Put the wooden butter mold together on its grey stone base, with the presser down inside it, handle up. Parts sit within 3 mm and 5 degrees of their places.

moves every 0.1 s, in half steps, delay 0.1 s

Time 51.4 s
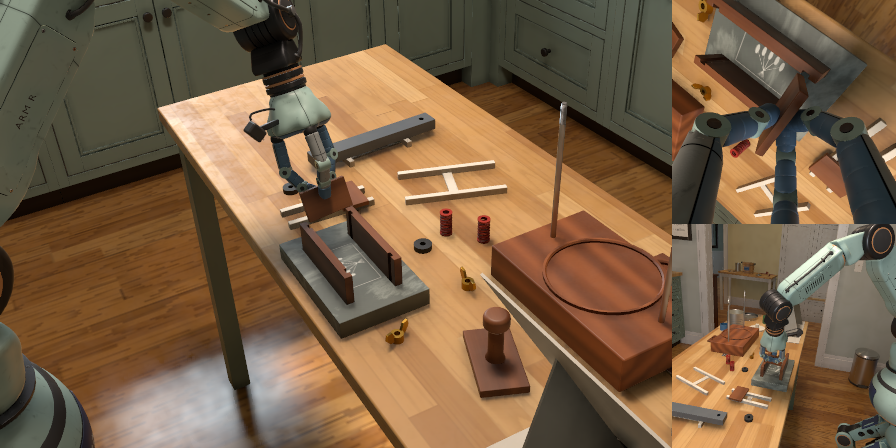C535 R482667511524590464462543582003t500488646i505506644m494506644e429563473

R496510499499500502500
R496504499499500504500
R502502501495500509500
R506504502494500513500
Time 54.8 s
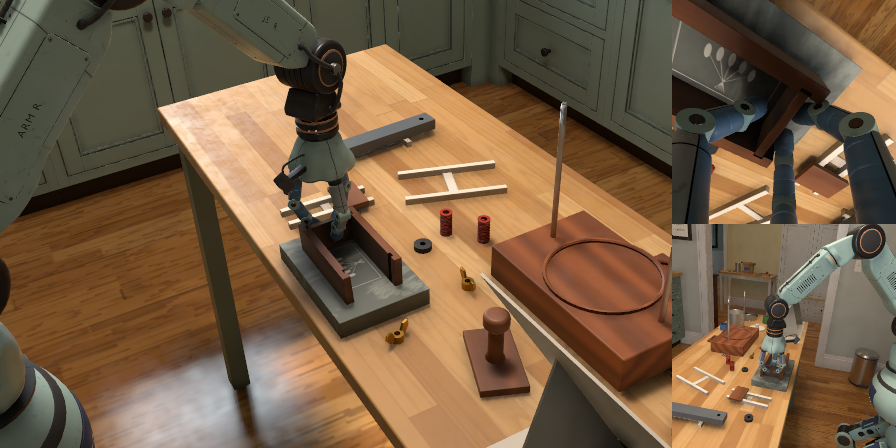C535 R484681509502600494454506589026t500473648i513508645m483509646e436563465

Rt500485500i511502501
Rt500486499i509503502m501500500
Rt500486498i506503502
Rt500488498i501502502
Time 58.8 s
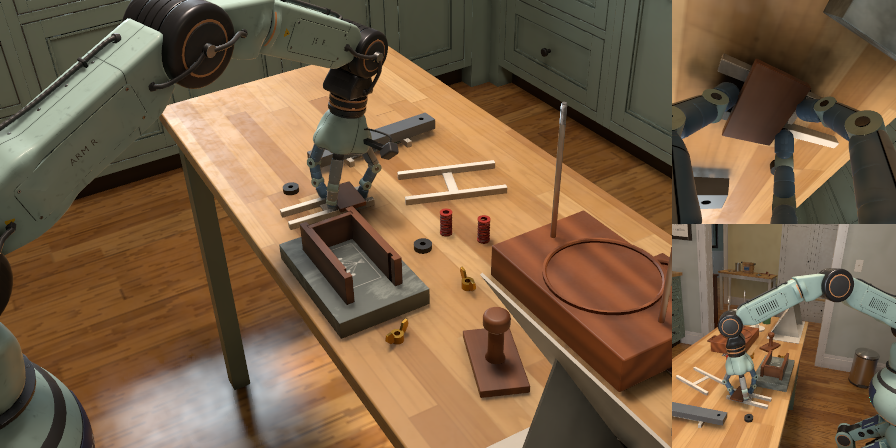C535 R485691543480598492409478464044t500452647i517511646m482511647e446596487

Rt500511498i486491493m515490492
Rt500519496i477485486m524485485
R500502500t500522495i478485484m522485484
Rt500522495i485488489m515489489
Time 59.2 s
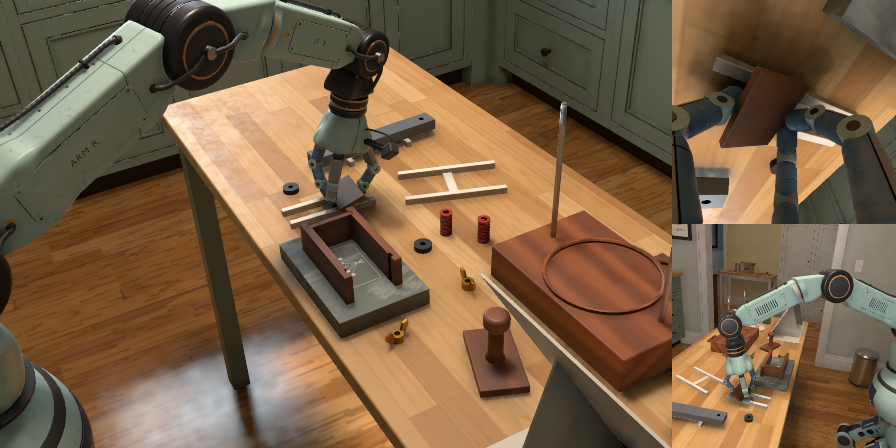C535 R485691543479597492410477464016t500464645i506502641m495502640e446597487

R502500501t500513496i487496492m512496492
Ri481494491m519495491
R500496500501500498500t500506498i479493490m521493490
R500490500502500494500t500506498i478493488m522493489
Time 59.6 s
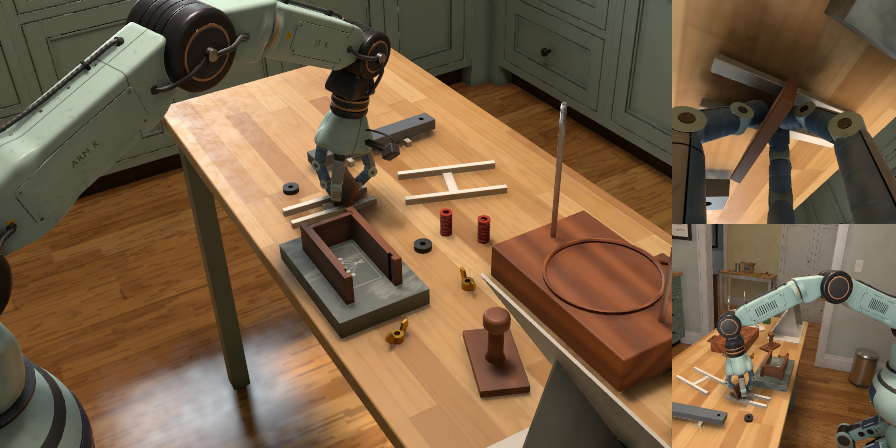C535 R486691543479597492410477464007t500477642i505498641m495498641e447598487

R498484499503500490500t500508498i477492486m523492486
R498482499504500489500t500507498i478494487m522493487
R498478499507500485500t500504500i482496491m518496491
R498476499507500485500t500501501i485498494m515498494
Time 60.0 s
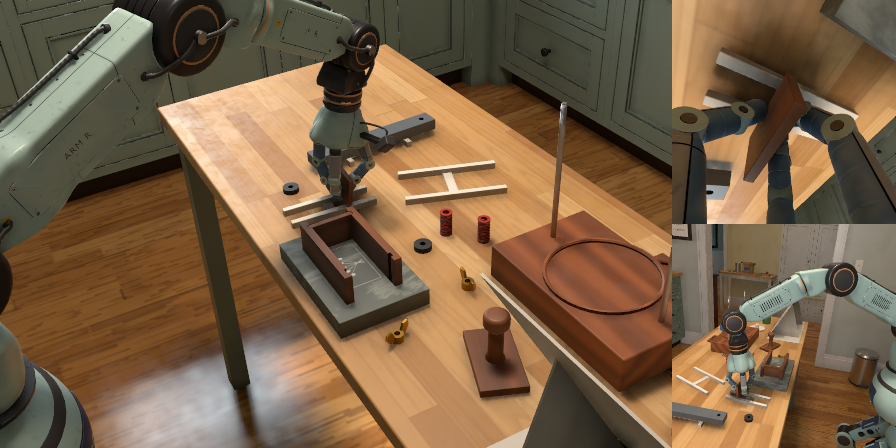C535 R486688543486599494408485463008t500477643i506497644m495497644e444592486

R498478499504500487500t500499501i488499496m512499496
R498482499504500489500t500498501i489500497m510500497
Ri490500497m509500497
Rt500498501i491501497m509500497
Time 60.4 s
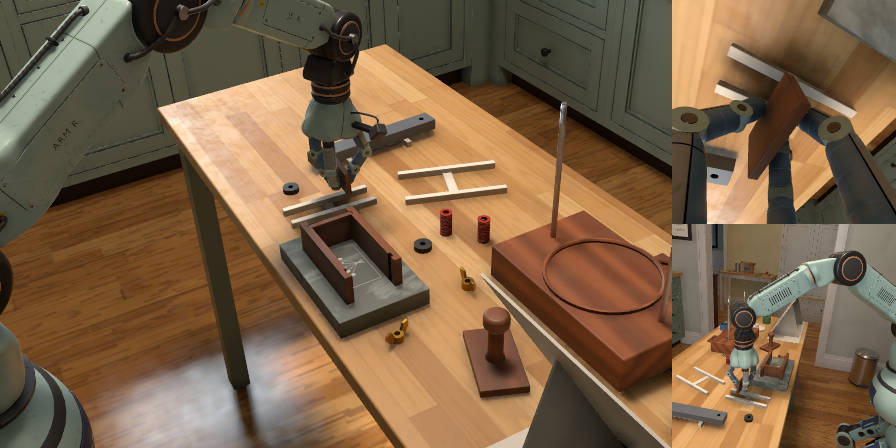C535 R485683543495600498407495463009t500474645i506498647m495498647e441583483

Rt500498501i508510498m492510498
Rt500506502i512511500m487511500
Rt500507501i510510500m489510500
hold
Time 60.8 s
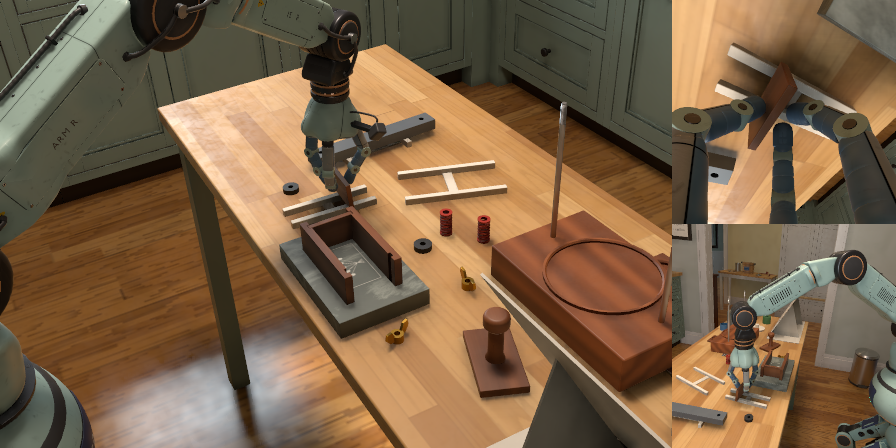C535 R485683543495600498407495463019t500476647i513507646m487506646e441582483

hold
hold
hold
R505500504t500505500i495497500m505497500
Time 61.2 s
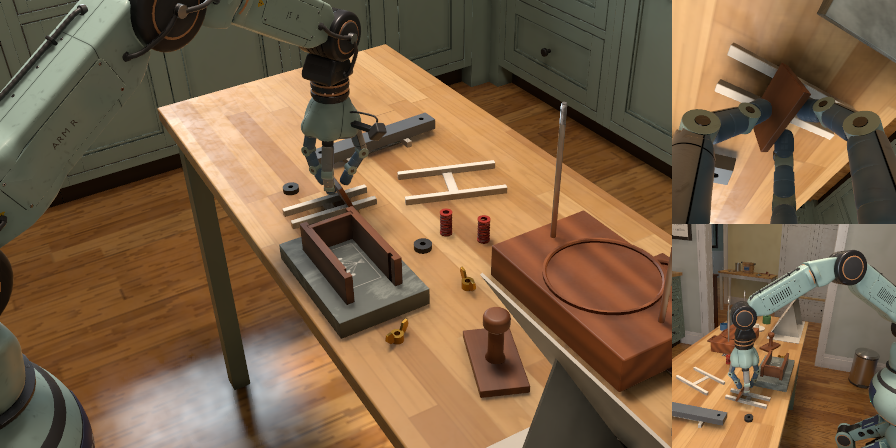C535 R485683543495600498407495463024t500480647i517510647m483510647e441582483

R513500506
R515500507t500505500i495497500m505497500
R511500505t500505500i495497500m505497500
Rt500501499i498498499m502499499
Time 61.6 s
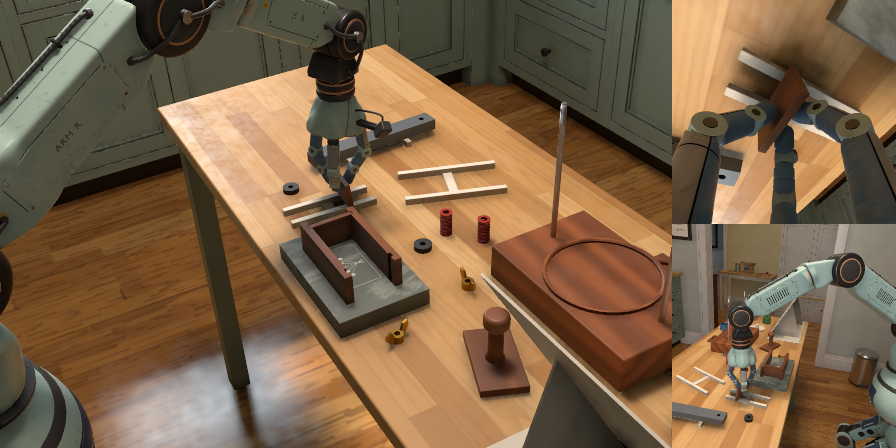C535 R488683544495600498407495463013t500485647i512508647m488507647e442584484

Rt500508495i489493493m511494493
Rt500516491i481488486m519488486
R500496500t500520489i478486483m522486483
R500480500t500520488i482487485m518487486
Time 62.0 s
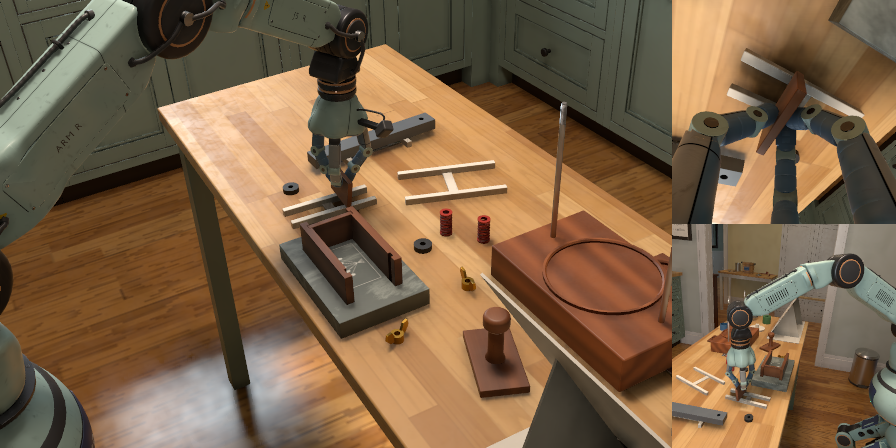C535 R488683544495600498407495463004t500486646i506505644m494506644e442585484

R500460500500502500500i480487484m519487485
R502432492500516500500t500519489
R503416482502536501500
R506426466501566503500
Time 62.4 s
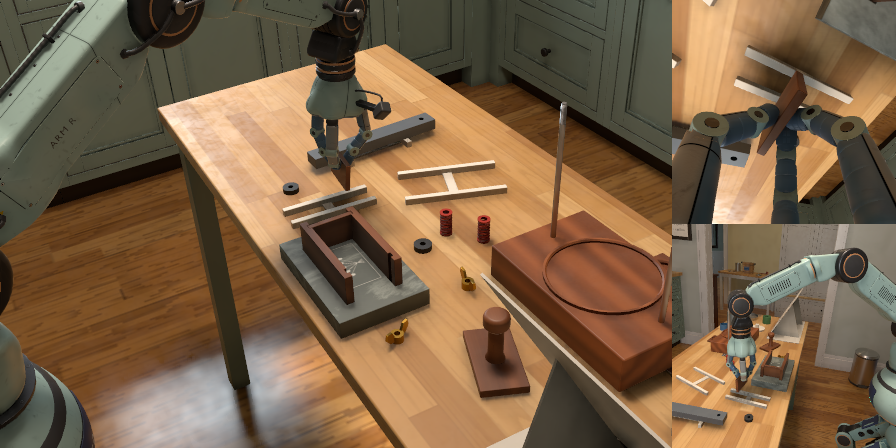C535 R488672543495600499404495471003t500487645i506505644m495506644e440581482

R508450454500588506500
R512470449500598508500
R510480449500600508500
R510486449499600510500
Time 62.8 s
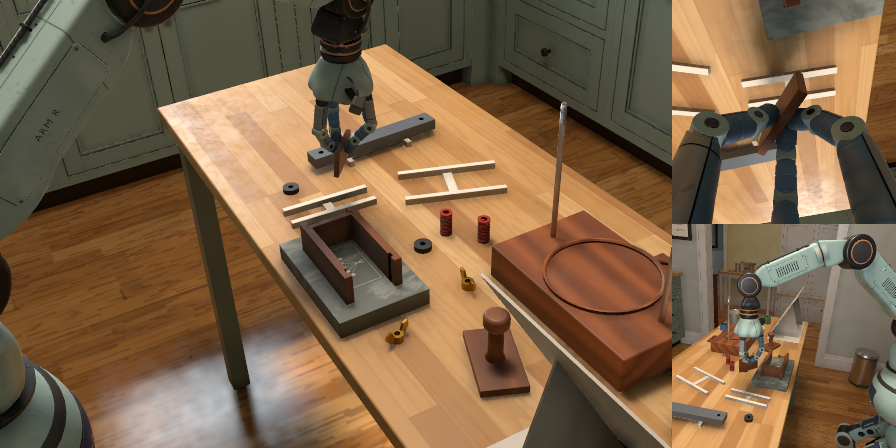C535 R490662534492600504407491535003t500487645i506505644m495506644e439571473

R510488449498600512500
R510492449496600513500
R510494449495600515500
R510496449495600517500
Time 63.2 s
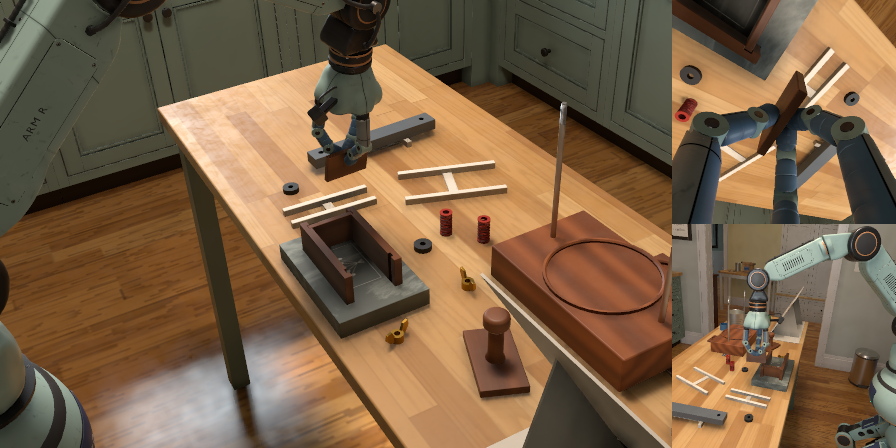C535 R492660523489599510458486589003t500487645i506505644m495506644e439565465

R510496449495598517500
R510496449492598519500
R512496449492598520500
R512498449491596522500
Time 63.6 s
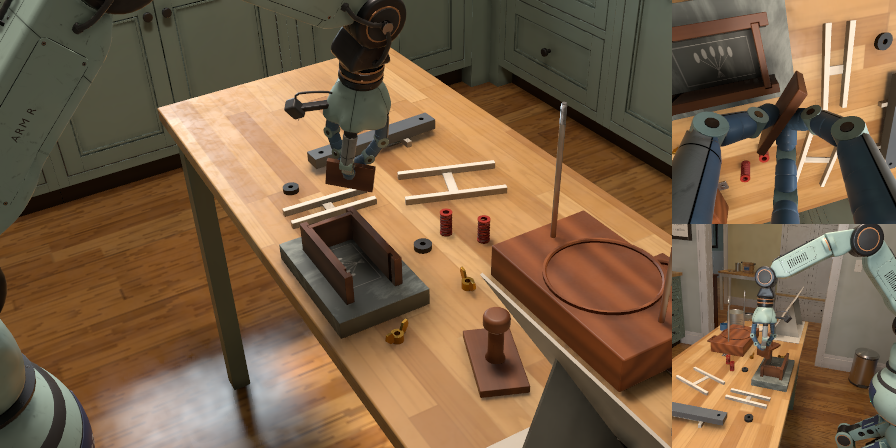C535 R494659512485598516532489594003t500487645i506505644m495506644e439561457

R510498449490598524500
R509500450490596526500
R510500449490594526500
R510500449489596528500
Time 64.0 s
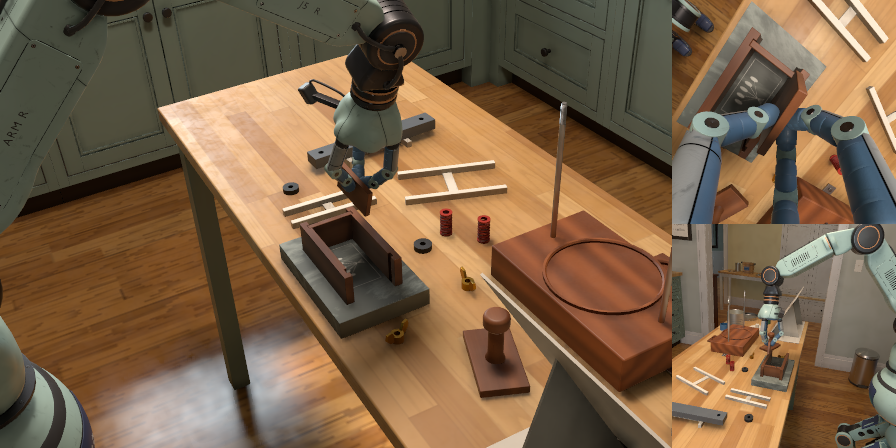C535 R496659501481596522587506549003t500487645i506505644m495506644e440559451

R510500449487596529500
R510502449487594529500
R510504449486594531500
R510504449486594533500
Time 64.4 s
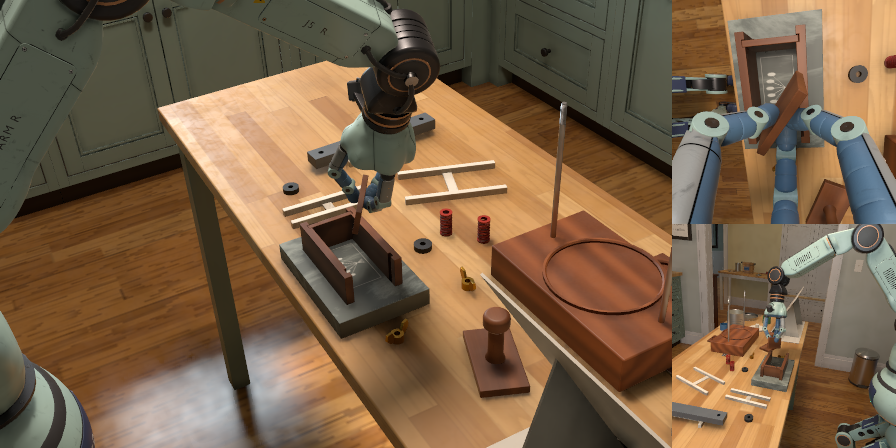C535 R498659490479594528594528478003t500487645i506505644m495506644e441558445

R509506450485592535500
R508510454486584533500
R507516458486574531500
R504526474492546520500
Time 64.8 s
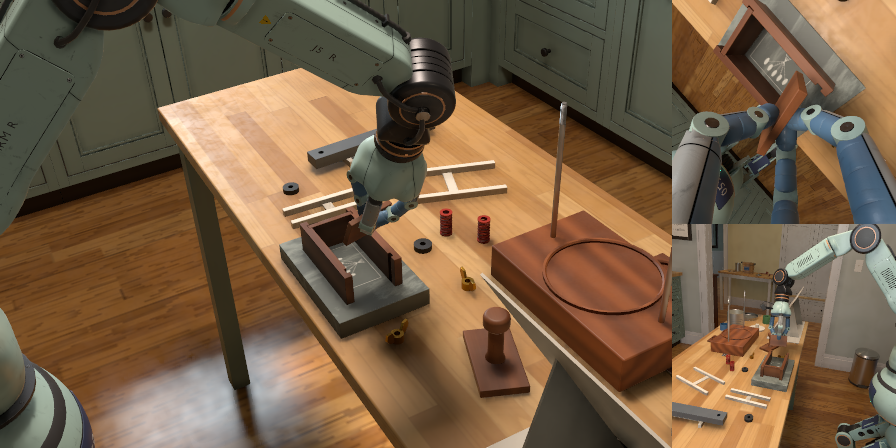C535 R500661479476591534551542424003t500487645i506505644m495506644e443558441

R503532490496518507500
R501522498
hold
R500500500500500500500
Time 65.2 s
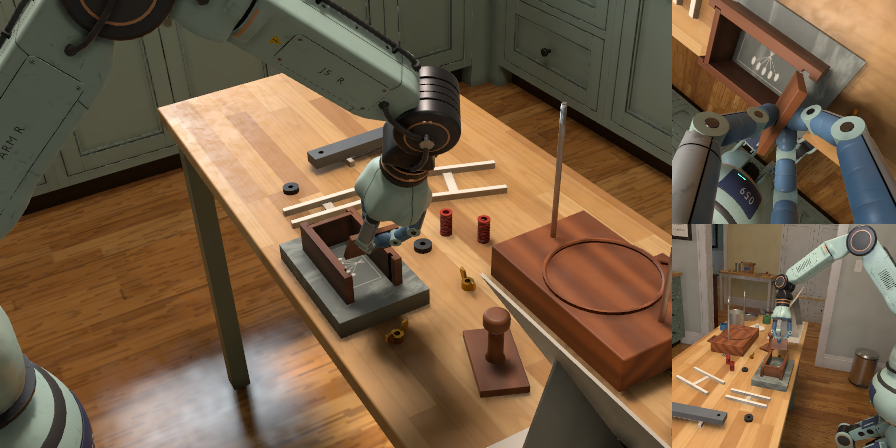C535 R500666477475590535536542417003t500487645i506505644m495506644e446561439

hold
R500500500
R497508497501502498500
R495516496
R497518497
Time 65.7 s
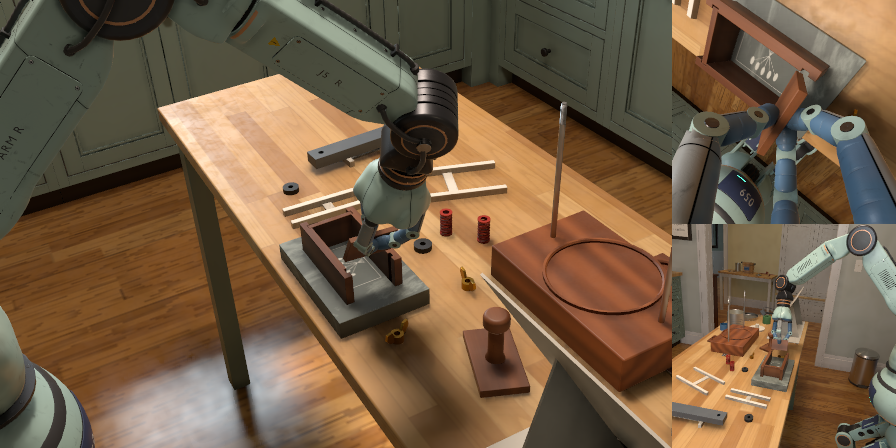C535 R500667477476590535536542417003t500487645i506505644m495506644e446560439

R499516497
R502510501501500498500
R504504501502500494500
R500502500505500489500
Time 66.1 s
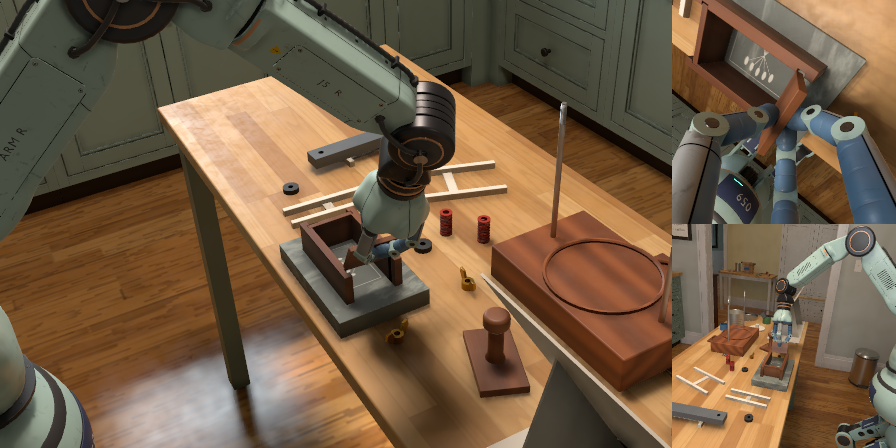C535 R500670476477591536536542417003t500487645i506505644m495506644e447561439

R495502496506500487500
R494500498495500488500
R495498503486500490500
R494498506478500489500
